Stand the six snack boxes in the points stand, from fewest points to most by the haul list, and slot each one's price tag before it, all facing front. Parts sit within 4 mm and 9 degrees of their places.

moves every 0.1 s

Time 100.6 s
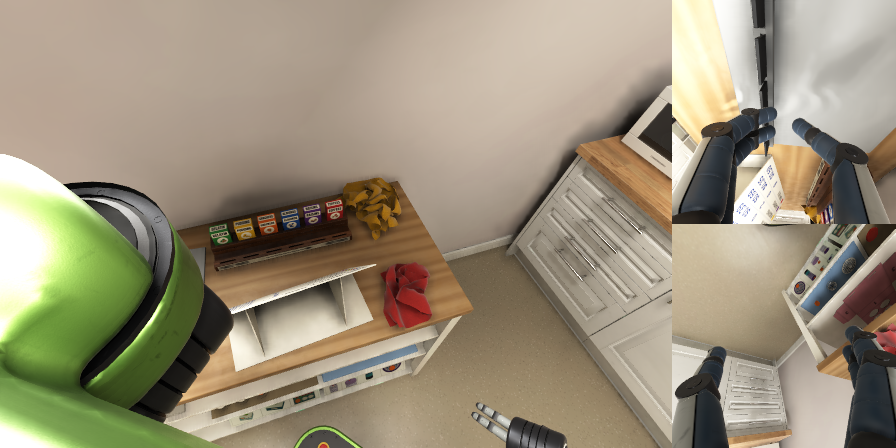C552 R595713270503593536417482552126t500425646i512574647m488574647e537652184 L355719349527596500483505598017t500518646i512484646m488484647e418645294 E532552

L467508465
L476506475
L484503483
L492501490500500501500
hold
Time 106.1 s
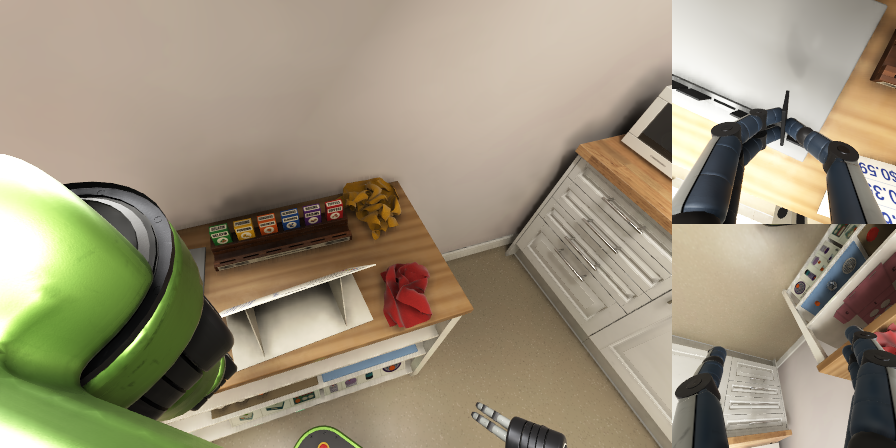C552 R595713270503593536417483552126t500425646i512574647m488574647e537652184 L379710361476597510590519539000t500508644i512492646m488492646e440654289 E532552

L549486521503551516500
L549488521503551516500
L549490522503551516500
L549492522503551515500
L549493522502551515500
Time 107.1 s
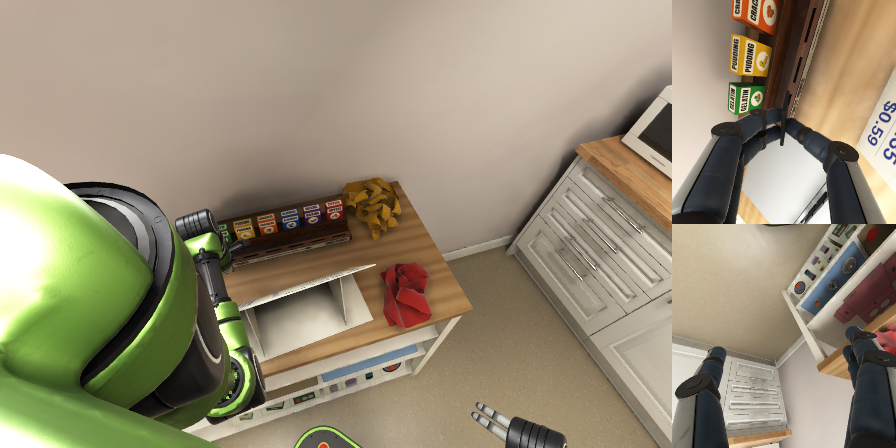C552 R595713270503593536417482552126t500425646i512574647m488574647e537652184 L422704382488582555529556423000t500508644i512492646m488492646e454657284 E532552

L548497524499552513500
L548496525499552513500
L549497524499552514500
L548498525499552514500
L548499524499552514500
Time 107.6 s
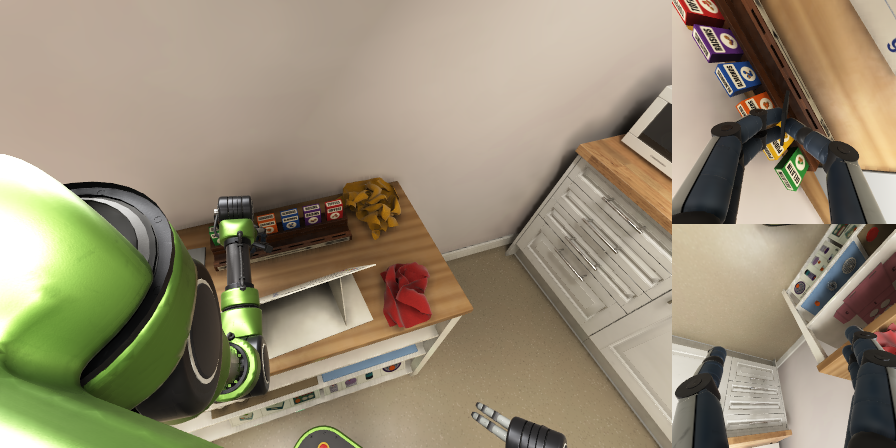C552 R595713270503593536417482552126t500425646i512574647m488574647e537652184 L444703393515584553455553429000t500508644i512492646m488492646e456655291 E532552

L548501524499552514500
L548503524499551514500
L548505524499551514500
L547507524500551514500
L547509523501552514500
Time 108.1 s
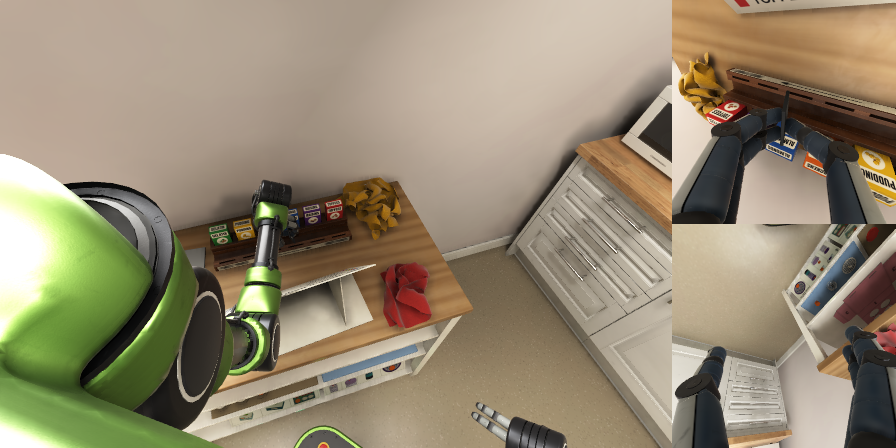C552 R595713270503593536417482552126t500425646i512574647m488574647e536652184 L466705404531590532408537485000t500508644i512492646m488492646e460652302 E532552

L547511522502552514500
L547512521502552514500
L547514521502551514500
L547515520503551514500
L547517519503551514500t500490496m500510496
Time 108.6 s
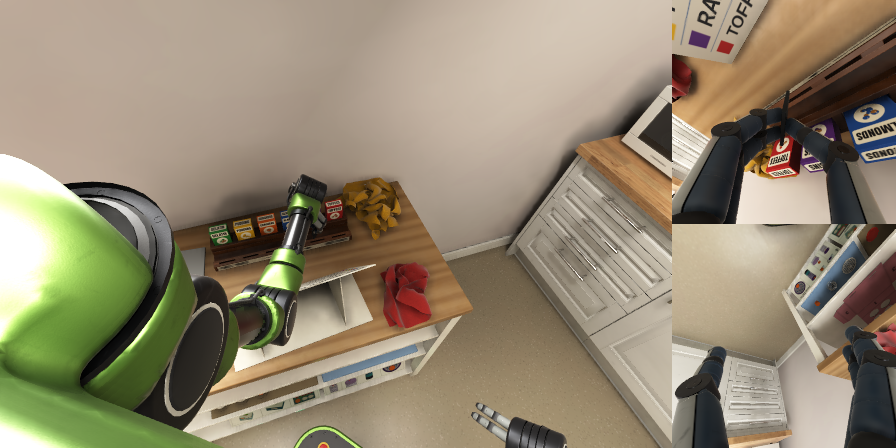C552 R595713270503593536417482552126t500425646i512574647m488574647e536652184 L486711413527596510420517557000t500508644i512492646m488492646e468647313 E532552

L544518517504548513500
L540518515504544512500
L532519511504536510500
L525520508503528508500
L515519504502517505500
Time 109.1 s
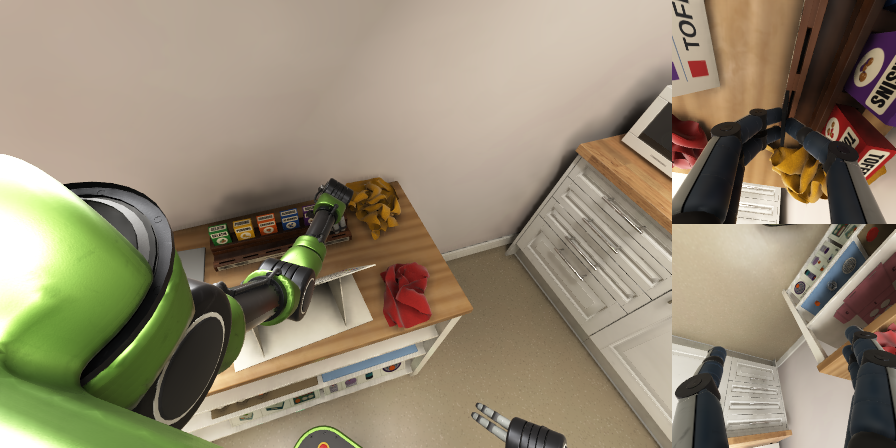C552 R595713270503593536417482552126t500425646i512574647m488574647e536652184 L502720419512599501467503594000t500508645i512492646m488492646e475641322 E532552

L507515501
L501509499
hold
hold
hold
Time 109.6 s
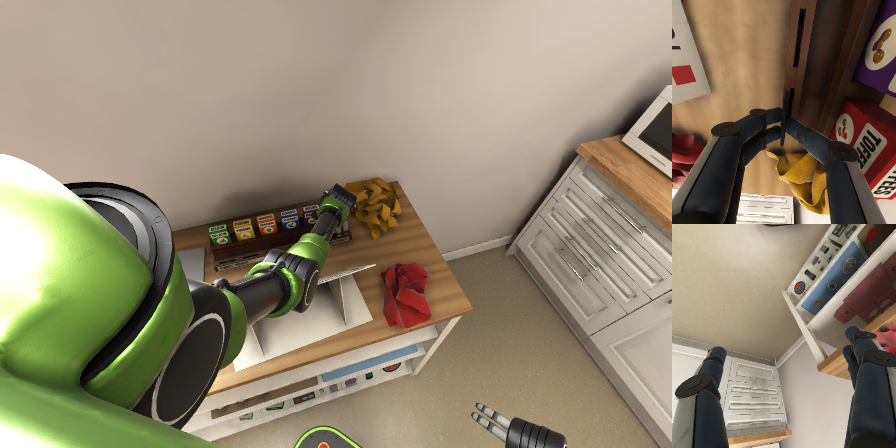C552 R595713270503593536417482552126t500425646i512574647m488574647e536652184 L504724420510599501474502597000t500508645i512492646m488492646e477639325 E532552

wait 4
L499499499
hold
hold
L500499502499501500500
L500500504498502500500
L500501505498502501500
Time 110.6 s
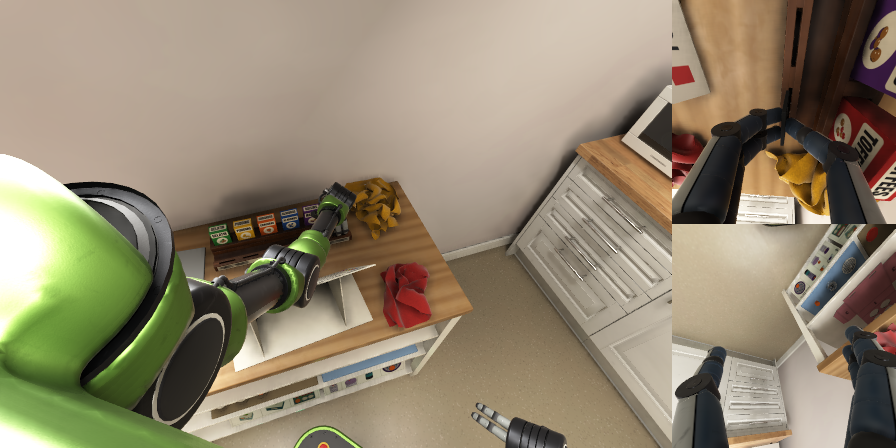C552 R595713270503593536417482552126t500425646i512574647m488574647e536652184 L504724421510599500475503597000t500508645i512492646m488492646e477637327 E532552

L500502503498502501500
L500502502
L500503500
L500504499
L501504499
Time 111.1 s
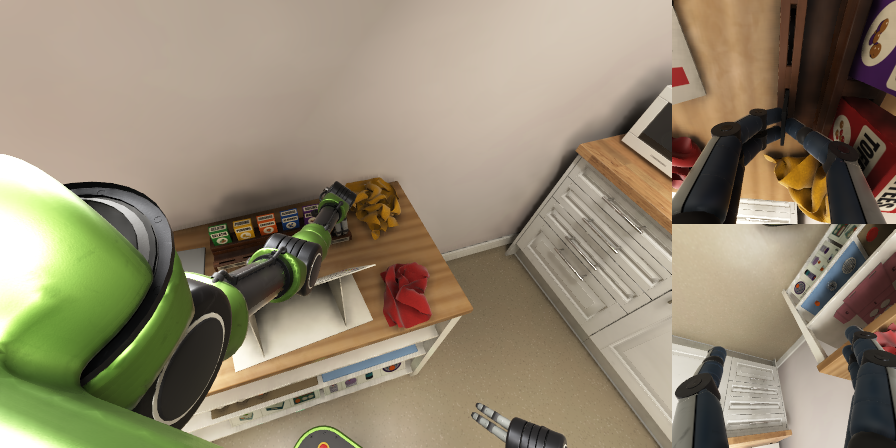C552 R595713270503593536417482552126t500425646i512574647m488574647e536652184 L504726422510600498476504597000t500508645i512492646m488492646e478634331 E532552

L502502499500500499500
L501502499
L499503499501500496500
L497505498502500493500
L495507497503501490500
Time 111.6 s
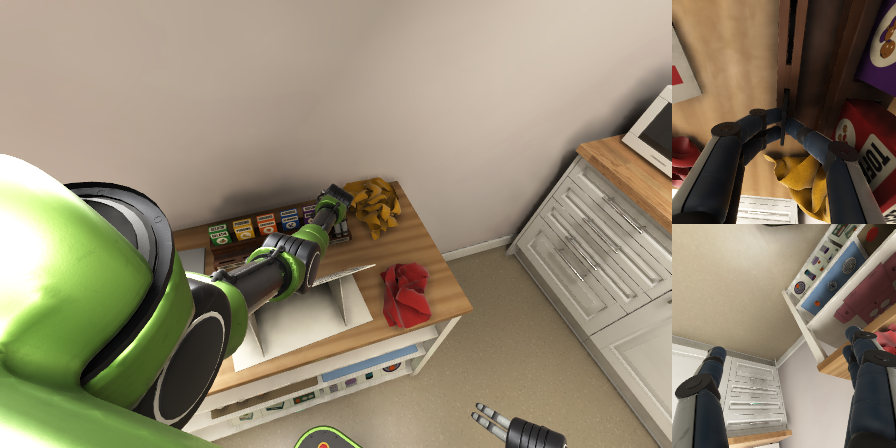C552 R595713270503593536417482552126t500425646i512574647m488574647e536652184 L504728422515599499477505597000t500508645i512492646m488492646e477633331 E532552

L495507497503501489500
L496504498503500492500
hold
hold
hold
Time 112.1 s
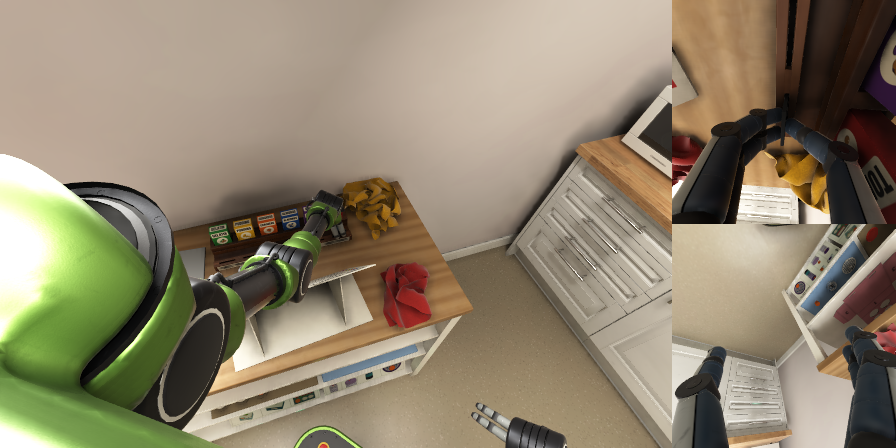C552 R595713270503593536417482552126t500425646i512574647m488574647e536652184 L503730422523597502477504597000t500508645i512492646m488492646e474637328 E532552

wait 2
Lt500495498i500505498m500505498
Lt500499500i500501500m500501500
Lt500502500i500498500m500498500
Lt500503500i500497500m500497500
Lt500504500i500496500m500496500
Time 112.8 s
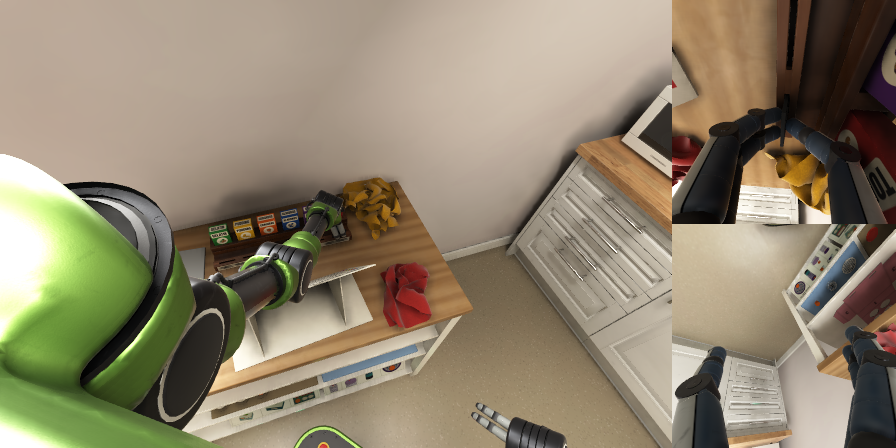C552 R595713270503593536417482552126t500425646i512574647m488574647e536652184 L503730421523597502477504597004t500511645i512490646m488490646e474637328 E532552

Lt500503500m500497500
Lm500497500
Lt500501500
L499496499t500501500
L499492499m500499500
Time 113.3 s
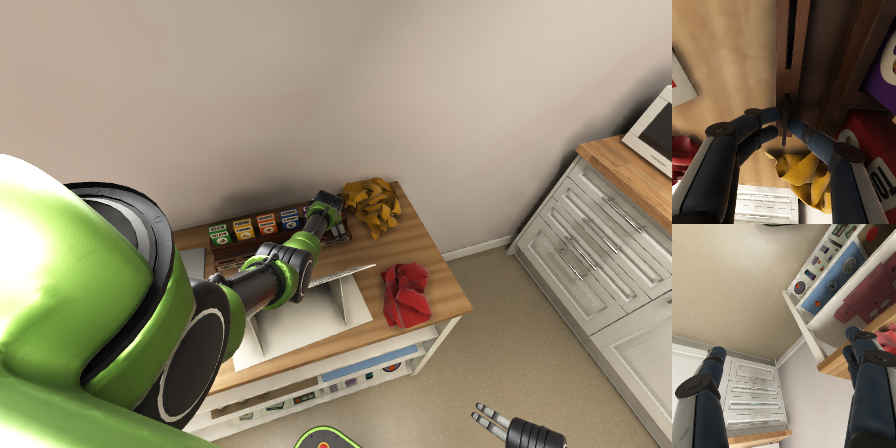C552 R595713270503593536417482552126t500425646i512574647m488574647e536652184 L503730422523597502477504597010t500514645i512487646m488487646e474637328 E532552

L499485499
L499476498
L496467494500501499500t500503500i500497500m500497500
L492460487500501498500
L486458477500502497500i500497500
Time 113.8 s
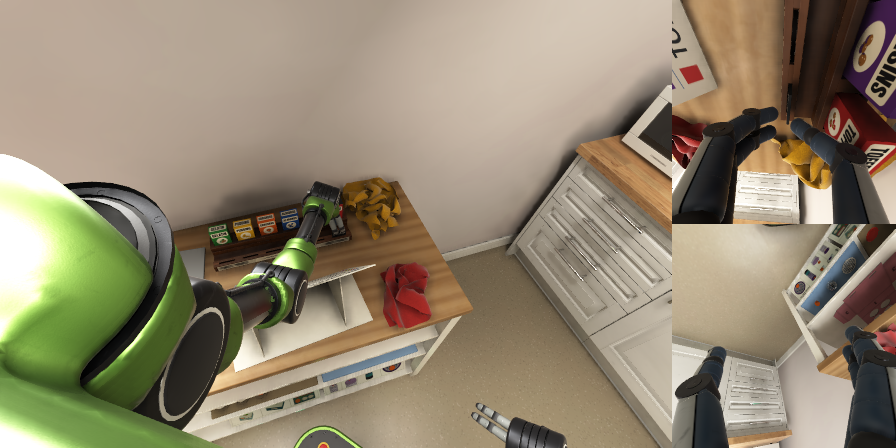C552 R595713270503593536417482552126t500425646i512574647m488574647e536652184 L501717419525597502478504597015t500516645i512485646m488484647e471643320 E532552

L480459468500502496500
L475462460500502495500
L471466456500502494500
L470470453500502494500
L469473453500502495500t500501500
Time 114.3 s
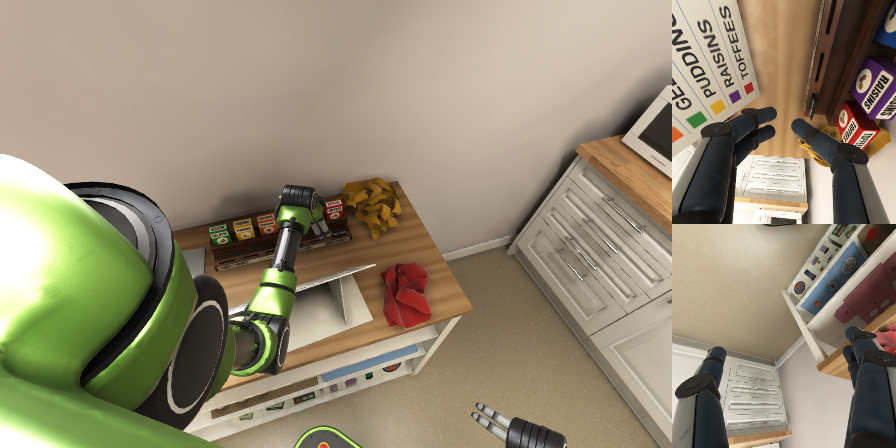C552 R595713270503593536417482552126t500425646i512574647m488574647e536652184 L490702402532595502481504598016t500517645i512484646m488484647e464653301 E532552

L472477456500502496500
L476482462500502497500
L481487470
L487491479500501498500
L492495487
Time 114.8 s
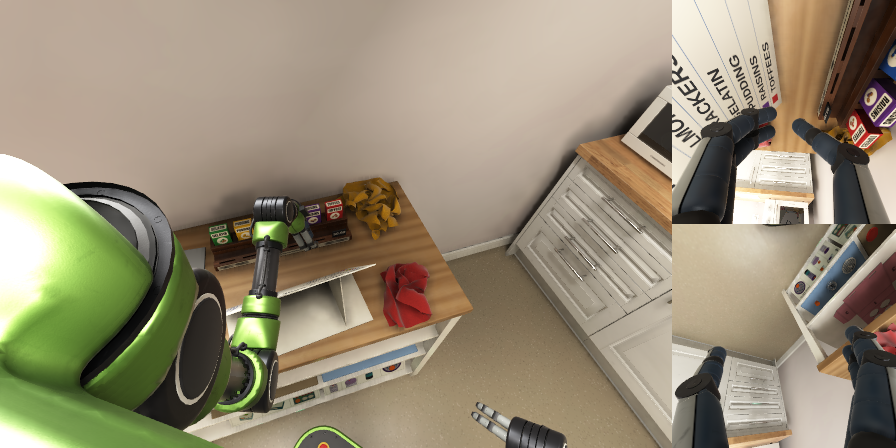C552 R595713270503593536417482552126t500425646i512574647m488574647e536652184 L481695389536593502483505598017t500518645i512484646m488484647e460657286 E532552

hold
hold
hold
hold
B497503500
B491508500
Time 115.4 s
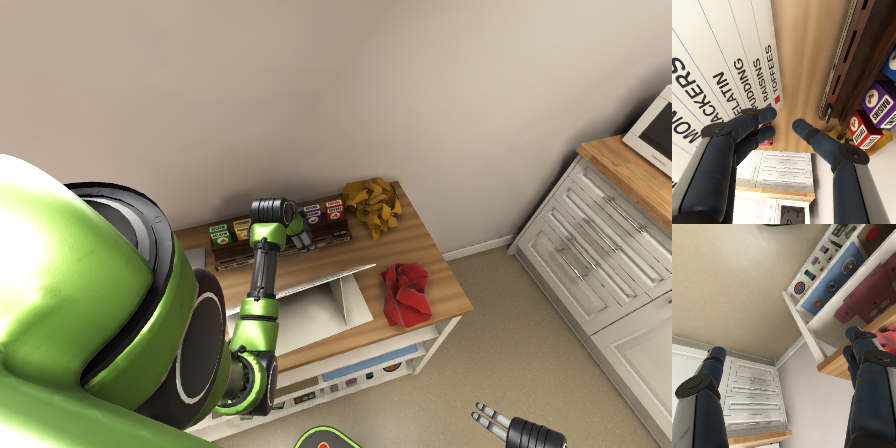C552 R594713270503593536417482552126t500425646i512574647m488574647e536652184 L480695388536593502483505598017t500518645i512484646m488484647e459657284 E532552

B484514500
B478519500
B473524500
B467530500
B462534499
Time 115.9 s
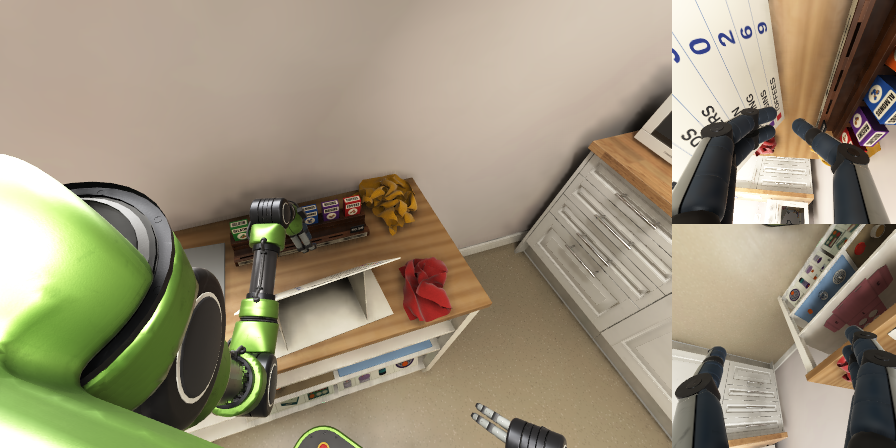C552 R594713270503593536417482552126t500425646i512574647m488574647e538652184 L480695387536593502483505598017t500518645i512484646m488484647e461657285 E532552

B458538499
B455541500
B451543500
L498499499 B449545500
B448547500
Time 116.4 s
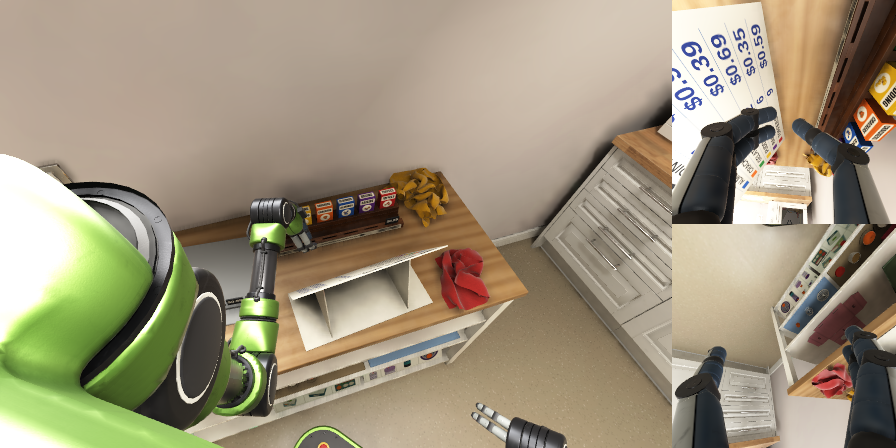C552 R595713270503593536417482552126t500425646i512574647m488574647e540652185 L480695388536593502483505598017t500518645i512484646m488484647e463657285 E532552

B447548500
B447547499
B448546499
B450545500
B452543500
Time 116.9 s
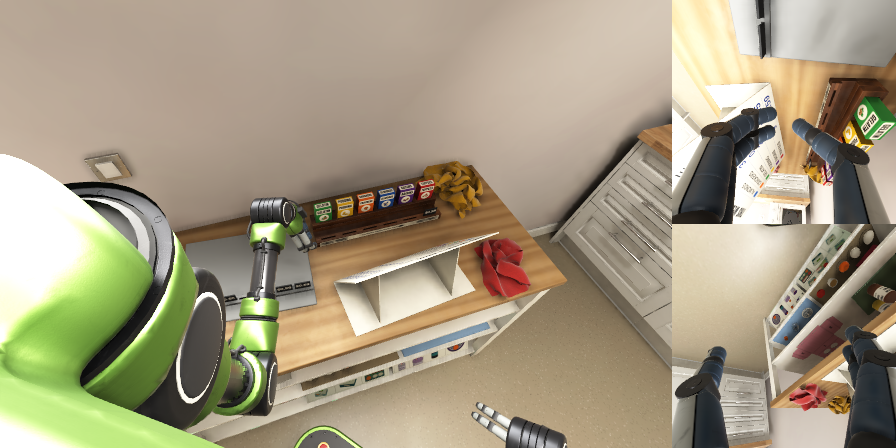C552 R595713270503593536417483552126t500425646i512574647m488574647e540652185 L481695388536593502483505598017t500518645i512484646m488484647e463657286 E532552

B455540500
B459537499
B464533500
B469528500
B474523500
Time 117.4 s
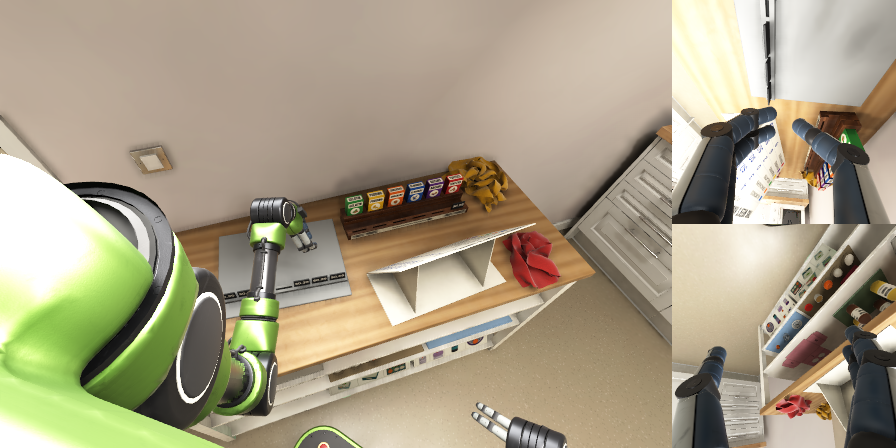C552 R596712270503593536417483552126t500425646i512574647m488574647e540652185 L481695388536593502483505598017t500518645i512484646m488484647e463657285 E532552

B480518499
B486512500
B493506500
hold
hold
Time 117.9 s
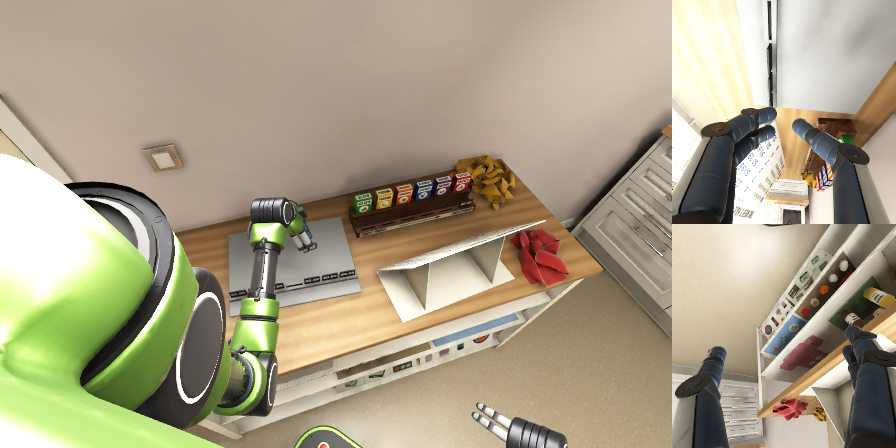C552 R595713270503593536417483552126t500425646i512574647m488574647e537652185 L481695388536593502483505598017t500518645i512484646m488484647e460657285 E532552

hold
hold
hold
L498499498500500500500
hold
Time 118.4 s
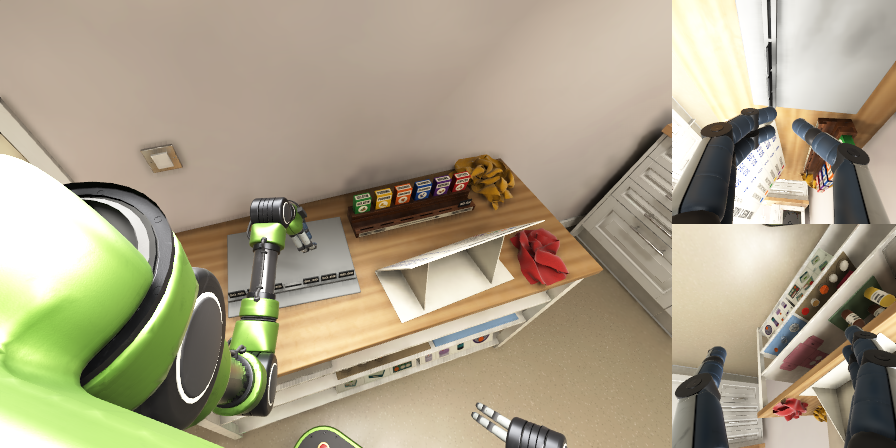C552 R595713270503593536417482552126t500425646i512574647m488574647e537652184 L481695388536593502483505598017t500518645i512484646m488484647e460657284 E532552

hold
hold
L501503496
L500507491
L499516484
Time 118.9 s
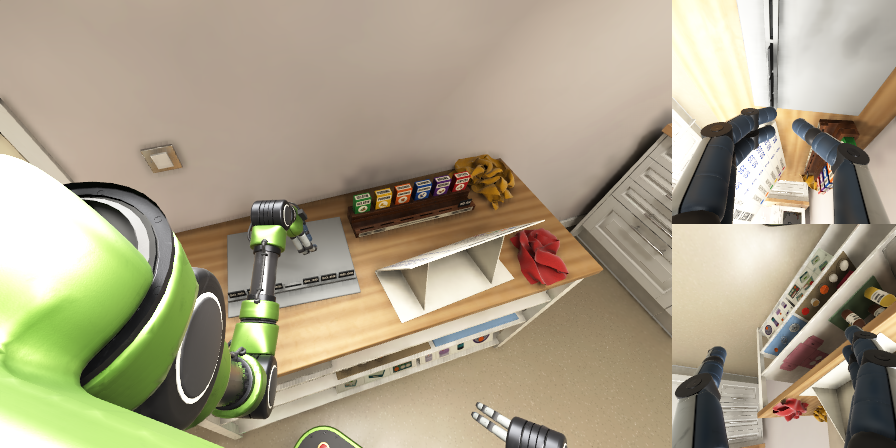C552 R595713270503593536417482552126t500425646i512574647m488574647e536652184 L481697386536593501483505598017t500518645i512484646m488484647e459657283 E532552

L499525479
L500536476
L501544476
L501546481500499500500
L500542487
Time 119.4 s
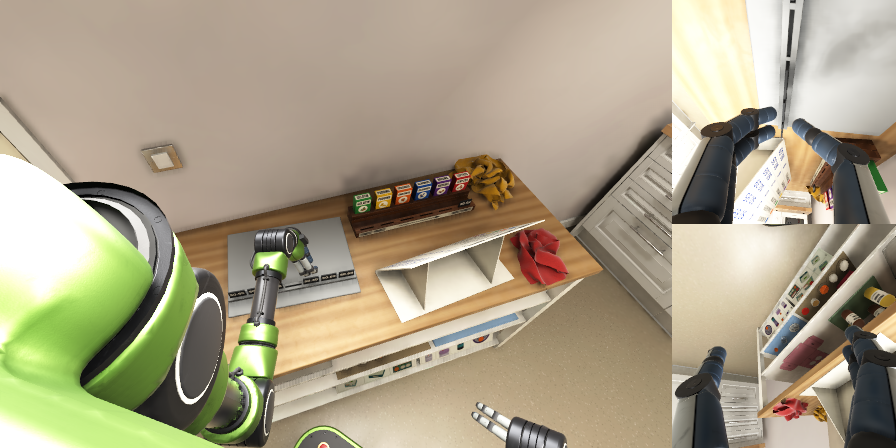C552 R595713270503593536417482552126t500425646i512574647m488574647e536652185 L481714378536593501483505598017t500518645i512484646m488483647e459658274 E532552

L500532493
L499522496
hold
hold
L500500499
hold
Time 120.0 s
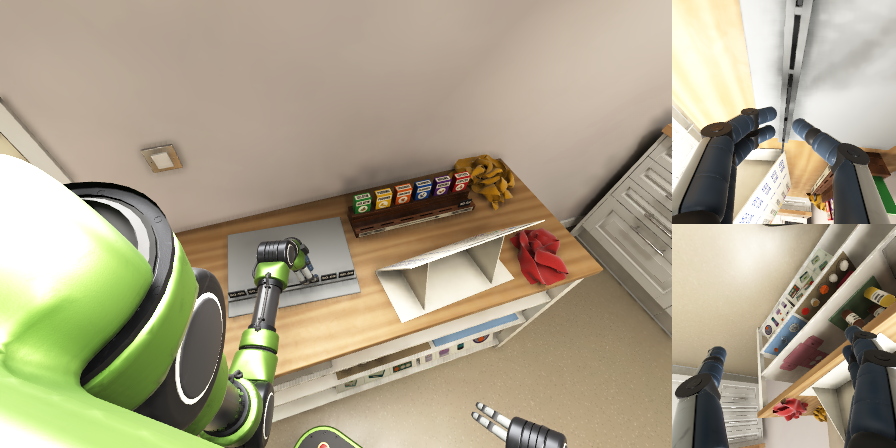C552 R595713270503593536417482552126t500425646i512574647m488574647e536652184 L481721376536593502482505598017t500518645i512484646m488483647e459658273 E532552

hold
L499502500
L498505500
L497511500
L497516500
L498520500
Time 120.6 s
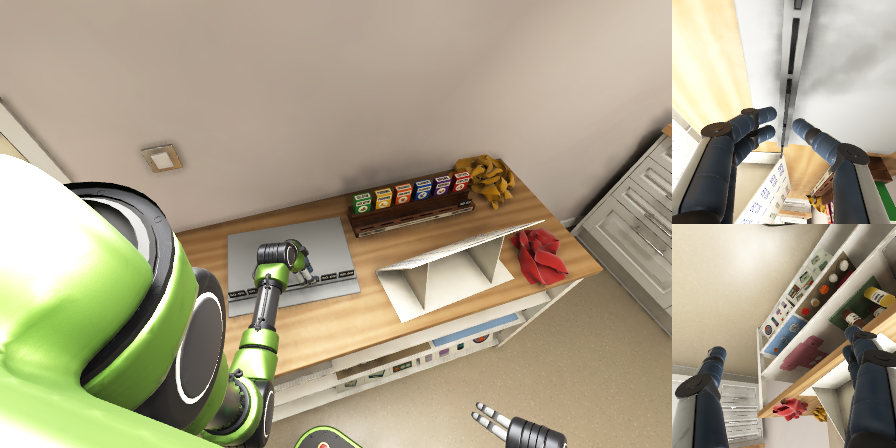C552 R595713270503593536417482552126t500425646i512574647m488574647e536652184 L480725377536593501482505598017t500518645i512484646m488483647e459658273 E532552

L499520500t500498500i500502500m500502500
L500516499t500498499i500502499m500503499
L500511499t500498500i500502500m500502500
Lt500497499i500503499m500503499
Lt500500501i500500501m500500501
